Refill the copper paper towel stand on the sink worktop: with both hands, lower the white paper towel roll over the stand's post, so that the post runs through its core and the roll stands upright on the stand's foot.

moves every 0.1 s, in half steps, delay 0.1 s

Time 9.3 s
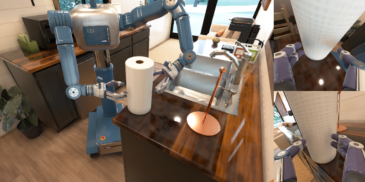C535 R475611411598510518517512402075t500451645i512544646m488544647e406533442 L521612423420554474463489592101t500561646i512440647m488445647e549521497

R441482493i500516500m500516500 Li500490500
R453484496 Lt500507499i500493500m500490499
R466486498
R482490502 Lt500501500
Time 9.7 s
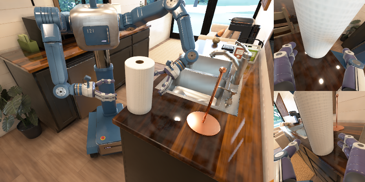C535 R464608408598510518517512402103t500439645i512559647m488559647e398529440 L522612424420555475463488592126t500574645i512427647m488428647e549521498

hold
hold
hold
hold
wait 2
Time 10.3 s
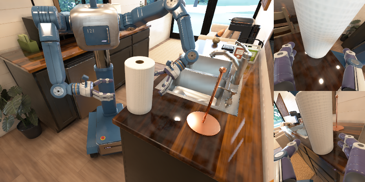C535 R464608408598510519517512402103t500439645i512560647m488559647e397529440 L522612424420555475463488592126t500575646i512426647m488427647e549521498

R500496506
hold
hold
hold
L525484500497494499500t500488500i500512500m500512500
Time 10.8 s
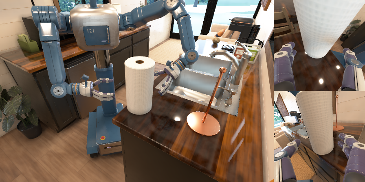C535 R464608409598510519517512402103t500439645i512560647m488559647e397529440 L522612424420555475463488592126t500575646i512426647m488427647e549521498

L549470491495488497500
L569456485492484496500t500489499i500510499m500511499
L581448479490480495500t500493499i500510499m500510499
L585444476490478495500t500494500i500511500m500511500
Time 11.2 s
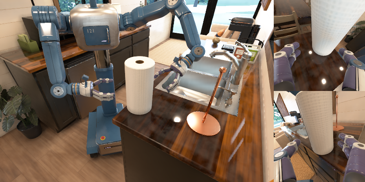C535 R464608409598510519518512402103t500439645i512560647m488559647e397529440 L536604418425555463453495588103t500561645i512441647m488442647e553521504

L586440475489476493500t500494500i500512500m500512500
L588440479491474492500t500494500i500512500m500512500
L586442481491474492500t500493500i500512500m500512500
L589442483489472493500t500492500i500512500m500512500
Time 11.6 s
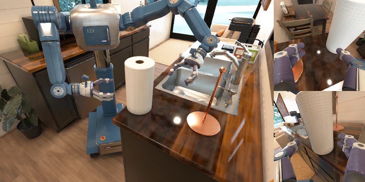C535 R464608409598510519518512402103t500439645i512560647m488559647e397529440 L555592411436555446438504578081t500554646i512455647m488456647e555521509

L587442483491472492500t500491500i500512500m500512500
L587440483491472490500t500491500i500510500m500505500
L581438479493470490500t500491500i500505500m500505500
L571438471492472488500t500491500i500504500m500504500
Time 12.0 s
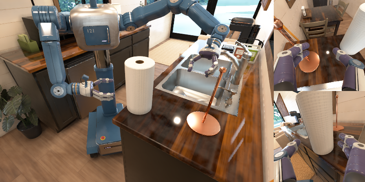C535 R464608409598510519517512402103t500439645i512560647m488559647e397529440 L574580404452554431424514564060t500543646i512467647m488465647e555521510

L556438464493474483500t500493500i500501500m500501500
L535444458493480483500t500497499i500505499m500504499
R499498504 L517456459495484485500t500496500i500501500m500502500
L501472470496490489500t500498500i500501500m500501500
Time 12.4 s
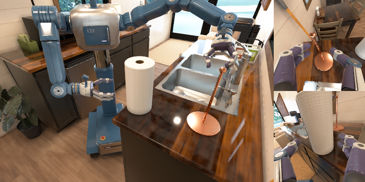C535 R464608409598510519517512402103t500439645i512560647m488559647e397529440 L584568393468555423418525552050t500537645i512470646m488469646e551517504

L497480482498494492500t500494500i500503500m500503500
L497488497t500499500i500501500m500501500
Lt500495499i500503499m500504499
Lt500499500i500498500m500499500
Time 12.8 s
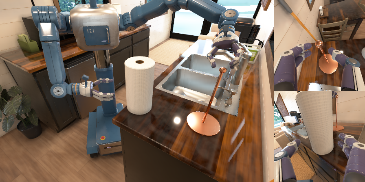C535 R464608409598510519517512402103t500439645i512560647m488559647e397529440 L583566389471555421418529550045t500533645i512471646m488471646e549516502

hold
L499500511t500495501i500505501m500505501
L494506500500496500500t500488500i500511500m500511500
L489512491t500488500i500512500m500512500
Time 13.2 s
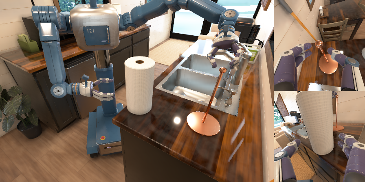C535 R464608409598510519517512402103t500439645i512560647m488559647e397529440 L583567388472555421418529549035t500527646i512475647m488475647e549516501

L488516489t500487500i500512500m500512500
L491512490t500497499i500503499m500503499
L494506500t500496498i500504499m500502499
L498502507t500494498i500508498m500504499
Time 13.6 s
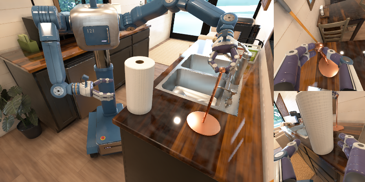C535 R464608409598510519517512402103t500439645i512560647m488559647e397529440 L581569384472555421418529549019t500518645i512481647m488484646e547518497

Lt500492498i500509498m500506499
Li500510498
Lt500493498i500511497m500504499
Lt500493497i500512496m500503499
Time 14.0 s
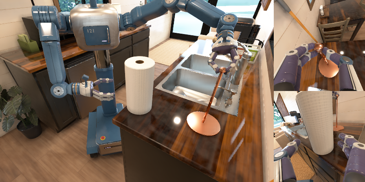C535 R464608409598510519517512402103t500439645i512560647m488559647e397529440 L581570384472555421418529549013t500515645i512481647m488489645e547518497

Lt500492497i500513496
Lt500493498
Lt500494498i500512496
hold
L498494513t500495498
L498490513m500499500
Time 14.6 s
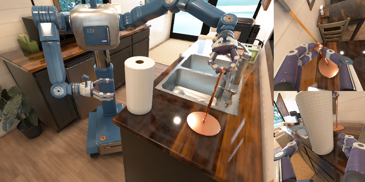C535 R464608409598510519517512402103t500439645i512560647m488559647e397529440 L581570384472555421418529549012t500515645i512481647m488491644e547518497

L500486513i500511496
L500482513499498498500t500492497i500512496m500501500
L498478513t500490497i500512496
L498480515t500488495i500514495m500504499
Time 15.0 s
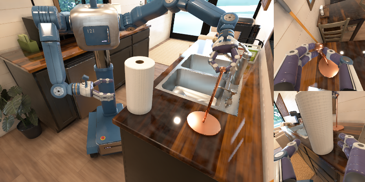C535 R464608408598510519517512402103t500439645i512560647m488559647e397529440 L581568383472555421418529549013t500516645i512482647m488491644e547517497

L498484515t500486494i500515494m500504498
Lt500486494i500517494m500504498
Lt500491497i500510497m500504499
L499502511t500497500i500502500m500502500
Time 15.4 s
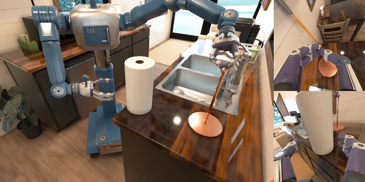C535 R464608409598510519517512402103t500439645i512560647m488559647e397529440 L581566384472555421418529549000t500504640i512495642m488495642e547516498

Lt500510505i500492504m500492504
L501500510t500515505i500487504m500486504
L503494516t500524504i500477503m500474504
L505492523t500520501i500480501m500474502
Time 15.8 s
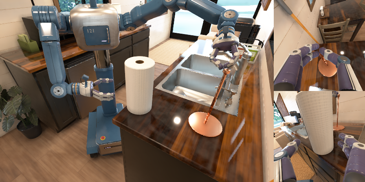C535 R464608409598510519517512402103t500439645i512560647m488559647e397529440 L581566384472555421418529549010t500515645i512487646m488489645e547516498

L510494526t500513500i500487500m500478501
L512498526m500493500
L512502519m500501500
L511506513m500504500
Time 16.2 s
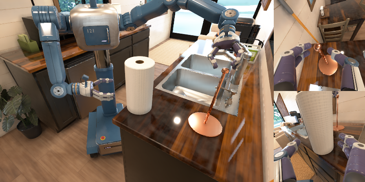C535 R464608409598510519517512402103t500439645i512560647m488559647e397529440 L583565387473555421418529549046t500531646i512470647m488466647e548517499

hold
L499500511
hold
hold
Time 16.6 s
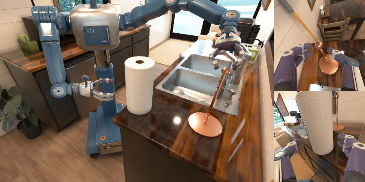C535 R464608409598510519517512402103t500439645i512560647m488559647e397529440 L584567386472555421418529549044t500531646i512470647m488469647e548518499

hold
hold
hold
L494504500t500488500i500512500m500513500
L488510489
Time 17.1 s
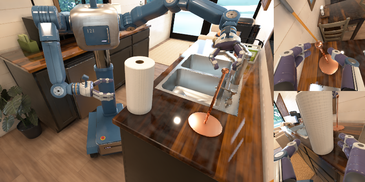C535 R464608409598510519517512402103t500439645i512560647m488559647e397529440 L584567386472555421418529549044t500531646i512470647m488470647e548518498

L488514487t500487500i500512500m500513500
L489512493503498501500t500496499i500503499m500503499
L492506502t500490496i500508497m500508497
L495500510500498500500t500483493i500514495m500512495
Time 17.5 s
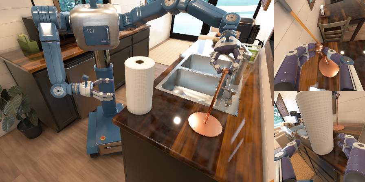C535 R464608409598510519517512402103t500439645i512560647m488559647e397529440 L582570381472556422418528550020t500518645i512481647m488483647e546521493

L498496515t500486494i500512496m500511496
Lt500495498i500508498m500502500
Lt500493497i500510497m500501500
Lt500491496i500512496m500502499
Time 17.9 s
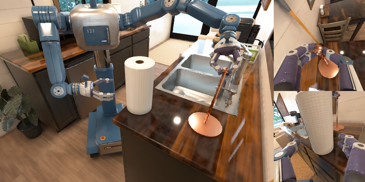C535 R464608409598510519517512402103t500439645i512560647m488559647e397529440 L582570381472555422418528549012t500514644i512482646m488489644e546521493

Lm500503499
Lt500489496i500513496m500505499
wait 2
L498492515m500503499
L498490515t500490497i500512496
L496486514
L494480514t500489496
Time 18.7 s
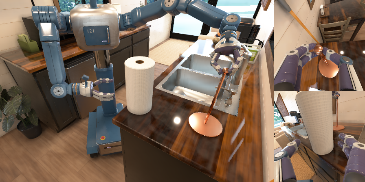C535 R464608408598510519517512402103t500439645i512560647m488559647e397529440 L582570381472555422418528549011t500515645i512483647m488490645e546521493

L495478516t500487495i500514495m500505498
L497482516
L497486518t500489496i500513496m500504499
Lt500490496i500512496m500503499
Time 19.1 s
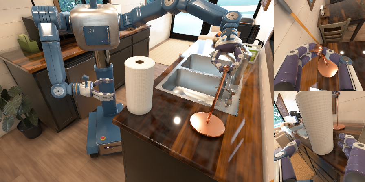C535 R464608409598510519517512402103t500439645i512560647m488559647e397529440 L582567381472555421418529549011t500515645i512483647m488490645e546520493

hold
Lt500491497i500511496m500502499
Lt500492497
Lm500501499
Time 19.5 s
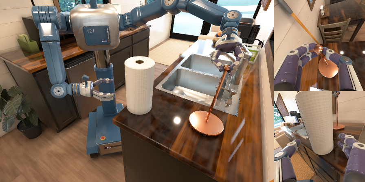C535 R464608408598510519517512402103t500439645i512560647m488559647e397529440 L582566381472555422418528549012t500515645i512483647m488490645e546520493

Lt500492497i500510497
L495492516t500493497
Lm500501500
hold
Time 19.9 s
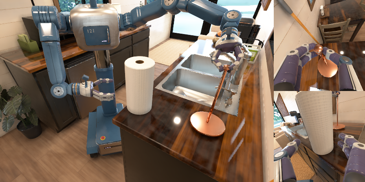C535 R464608408598510519517512402103t500439645i512560647m488559647e397529440 L582566381472555422418528549012t500515645i512483647m488490645e546519494

L497494516
hold
L494494514
L486490515
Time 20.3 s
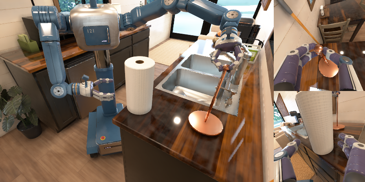C535 R464608408598510519517512402103t500439645i512560647m488559647e397529440 L582566381472555422418528549012t500515645i512483647m488490645e546519494

L475486514
L467486515i500509497
L458488513
L449488512
